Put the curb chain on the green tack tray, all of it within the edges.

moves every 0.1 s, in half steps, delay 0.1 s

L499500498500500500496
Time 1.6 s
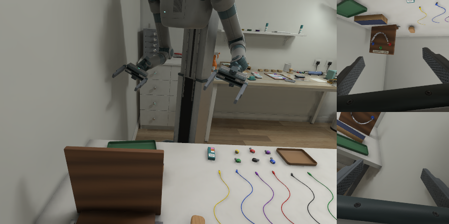C525 R440574505470517406412457521128e494551645 L553564445450535421586523455128e605520578

L490502490495506493500
L475508474490514482495
L460512460485524471500
R499500498 L453516450482528466496
L452516448482530464500
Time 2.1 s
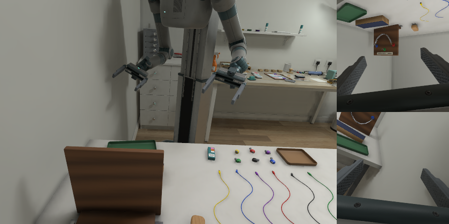C525 R440574505470517406412457521128e494551645 L549565441447536423584512447115e606523574

L452516448481528465496
L453516450481528465500
L453516450481528465496
L453516450482530464500
L452516451482530464496
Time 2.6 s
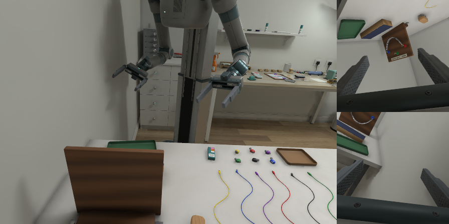C525 R440574504470517406412457521128e494551645 L539569430441539429571483431108e608532558

L452518451482530464500
L453518450481528465495
L454516451481528465500
L454516451481528465496
L454516451482530464500
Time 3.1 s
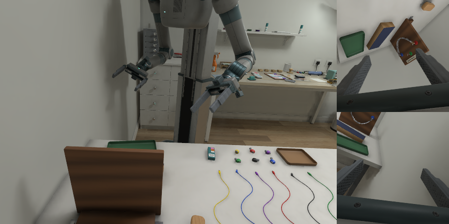C525 R440574504470517406412457521128e494551645 L529573420438546436548458423094e609539540

L453516450482530464496
L456518450482530464500
L456518450481530465496e503504396
L456516450481528465500e503502396
L456516450481528465496e498498395
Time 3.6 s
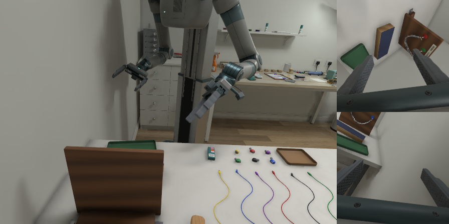C525 R440574504470517406412457521128e494551645 L520577409438554443518439423087e610542520

L456516450481528465500e493498395
L456516450481530465496e489494396
L456516450481530465500e486492395
L457516452482530464496
L457516452482528464500
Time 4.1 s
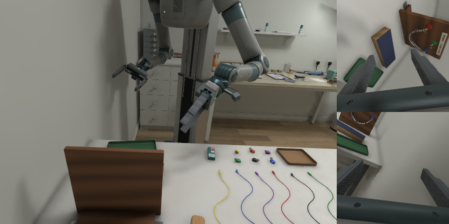C525 R440574504470517406412457521128e494551645 L511581398441561448486428432074e609541498

L459516451482528464496
L459514451481528465500
L459514451481530465496
L459514451481530465500
L458514449481530465495
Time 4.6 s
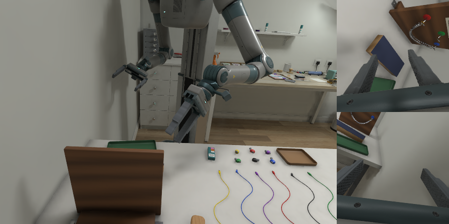C525 R440575504470517406412457521128e494551645 L502584388447569450455427448067e603539478

L458514449481530465500
L458514449481528465496
L459514451481528465500e450474418
L459514451481528465496e448474421
L460512450482530464500e444474427
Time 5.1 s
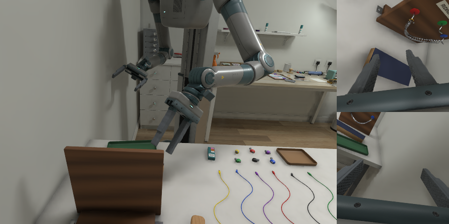C525 R440575504470517406412457521128e494551645 L493588377455574451429437470053e594535461

L460512450483530465496e439480435
L459510448481530465500e435482441
L460512450481530465500
L467508459483524473500
L481504476490514482500
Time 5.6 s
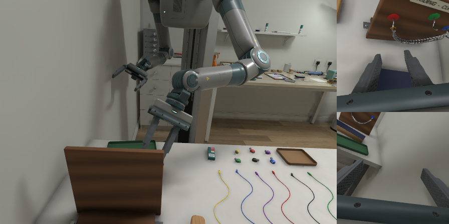C525 R440575504470517406412457521128e494551645 L485592365464578449411455495050e582531447

hold
hold
L499496503
hold
hold
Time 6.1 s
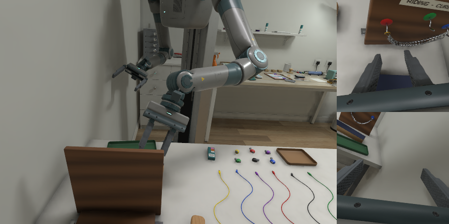C525 R440574504470517406412457521128e494551645 L484592363466578448408460500050e577530444

hold
L501496504
L499494506
hold
hold
hold
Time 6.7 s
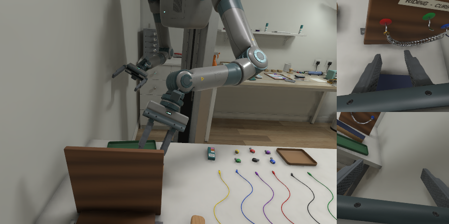C525 R440575504470517406412457521128e494551645 L483592363466578448409460500050e577530444

L491516477
L483532454501500502496
L479538442
L485532447500500500494
L493524458
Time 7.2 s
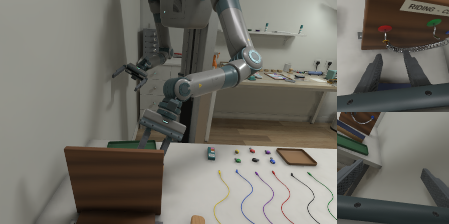C525 R440575504470517406412457521128e494551645 L481597356465579449409459499039e572530443

L498516470
L501508480
hold
hold
L499498503498500501460
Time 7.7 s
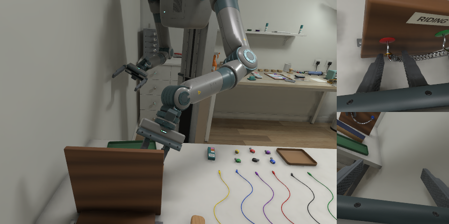C525 R440575504470517406412457521128e494551645 L480600351465579449409459500040e566529441

L499496503
hold
hold
hold
hold
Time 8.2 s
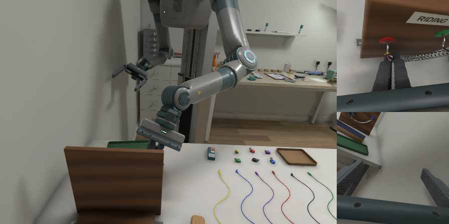C525 R440575504470517406412457521128e494551645 L480600351465578448409459500006e566530441

hold
hold
L501482516
L503466529
L504450541
L505442543502500499500
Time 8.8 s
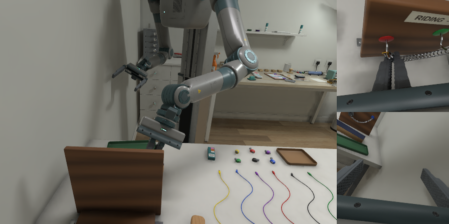C525 R440575504470517406412457520128e494551645 L480598352465578448409459500006e568530441

L501434540
L496428537e526482492
L484418530499500498500e513480484
L470410523498502497500
L446406517498504494500
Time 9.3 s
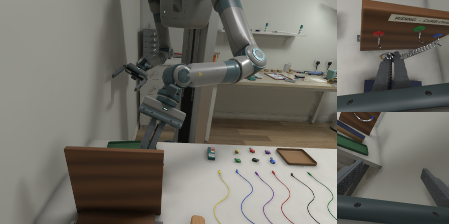C525 R440575504470517406412457521128e494551645 L480585360465578449409459500006e574527441

L427402511497506492500
L414402506497506492500
L407400503497508492500
L406400504499508491500
L410398504498508489500
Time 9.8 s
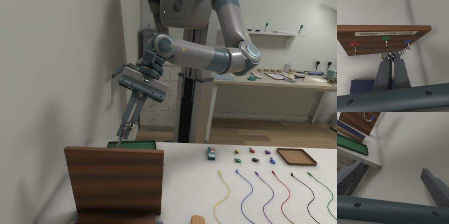C525 R440575504470517406412457521128e494551645 L466566362467579448407464504006e563524435

L424400506498508489500
L439400506496508491500
L458404510496508491500
L475410513495508489500e461458471
L488430528495508489500
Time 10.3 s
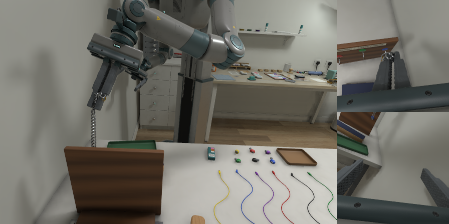C525 R440575504470517406412457521128e494551645 L451546362470580449405471510006e546517428

L493456543495510486500
L500500570495510486500
L503536593495510486500
L506564610495510486500
L507570616495512486500
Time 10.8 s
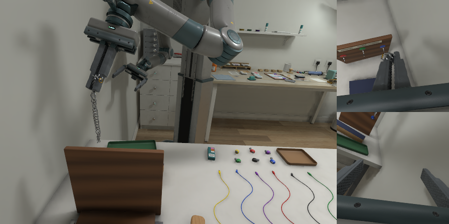C525 R440575504470517406412457521128e494551645 L449540372474581448403480517006e544515427

L508572618495512486500
L509572615497510485500
L507568609497510485500
L507562598495510486500e502534530
L506554586496508488500e499528527
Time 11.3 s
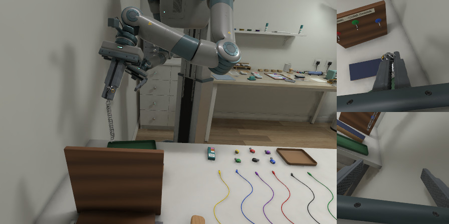C525 R440575504470517406412457521128e494551645 L451555395478582447404490525006e547525434

L507548578498508489500
L506542571498508489500
L505540564498508489500
L503526547
hold
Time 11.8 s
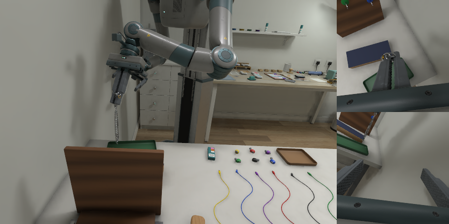C525 R440575504470517406412457521128e494551645 L452566411481582446405499531006e546530440

hold
L502500503
hold
hold
hold
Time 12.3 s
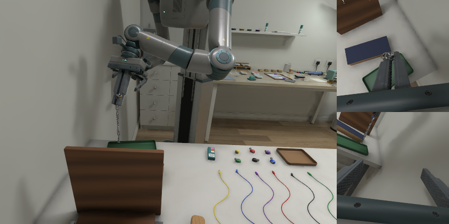C525 R440575504470517406412457521128e494551645 L452568414482582446405500532006e546531441

hold
hold
hold
hold
hold
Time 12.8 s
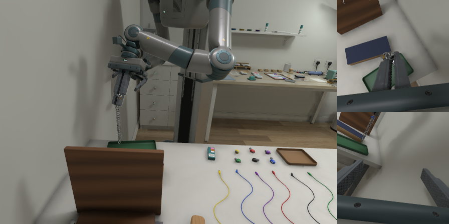C525 R440575504470517406412457521128e494551645 L452568413482582446405500532006e546531441

hold
hold
L501502502
L504524502498500501500
L507548503
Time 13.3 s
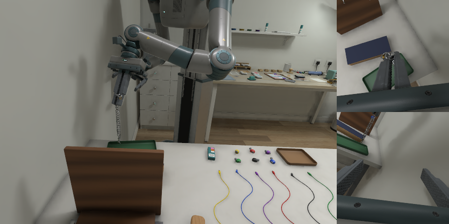C525 R440575504470517406412457521128e494551645 L452568413482582446405500532006e546531441

L511568505
L516576506e530516518
L528578510
L541578510
L551578514
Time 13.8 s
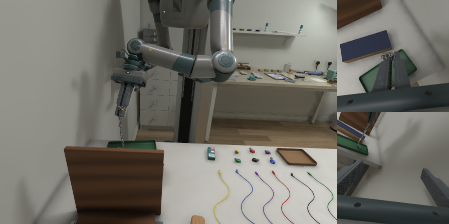C525 R440575504470517406412457521128e494551645 L455581414482582445405500532006e551534444

L555578513
L553578514
L552578513e550510519
L550574512e544508518
L547572511e539508517
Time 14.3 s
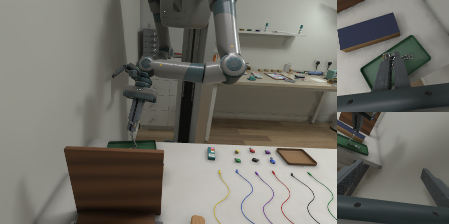C525 R440575504470517406412457520128e494551645 L465597416482582446405500532006e562538449

L538564513e531508517
L530556511
L522548511
L517540510
L512526506
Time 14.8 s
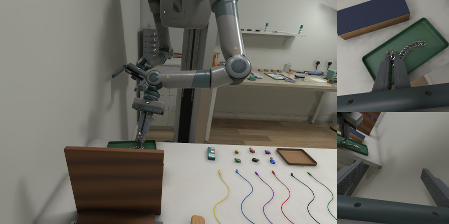C525 R440575504470517406412457521128e494551645 L473611418482582446405500532006e568539453

hold
hold
hold
hold
hold
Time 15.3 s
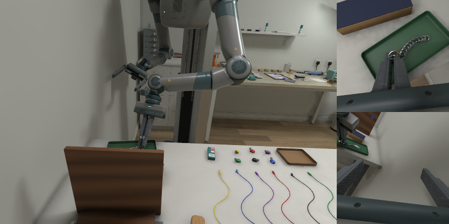C525 R440575504470517406412457521128e494551645 L474614419482582446405500532006e569540454

L499498503500500500534
hold
hold
hold
L501496502500500500510
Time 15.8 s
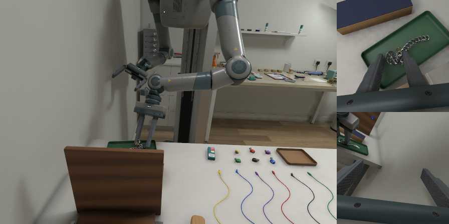C525 R440575504470517406412457521128e494551645 L474614419482582446405500532040e569540454

L503474508
L505442518500500500510
L508414526
L509402530500500500510e515480480
L510398532e511480478
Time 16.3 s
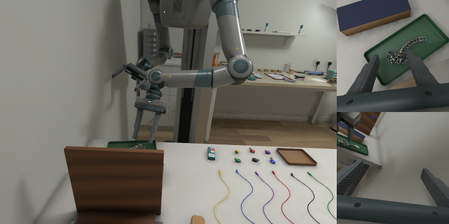C525 R440575504470517406412457521128e494551645 L474607421482582446405500532060e570539453

L510398532e507482478
L507420524
L505452514
hold
L502494503
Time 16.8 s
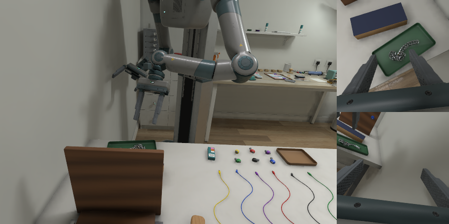C525 R440575504470517406412457521128e494551645 L476590426481582446405500532070e572536449

hold
hold
hold
hold
hold
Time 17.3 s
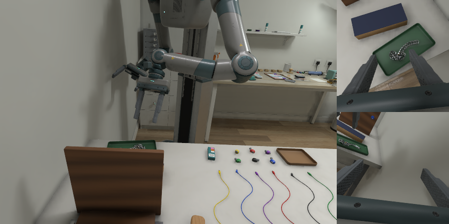C525 R440575504470517406412457521128e494551645 L476589426482582446405500532070e572536449

hold
hold
hold
hold
hold
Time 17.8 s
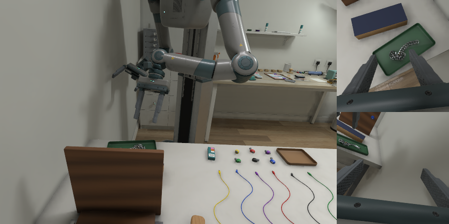C525 R440575504470517406412457521128e494551645 L476589426482582446405500532070e572536449

hold
hold
hold
hold
hold
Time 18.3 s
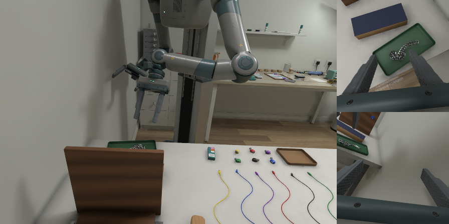C525 R440575504470517406412457521128e494551645 L476589426482582446405500532070e572536449

hold
hold
hold
hold
hold
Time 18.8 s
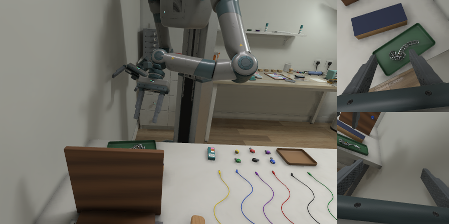C525 R440575504470517406412457521128e494551645 L476589426482582446405500532070e572536449

done
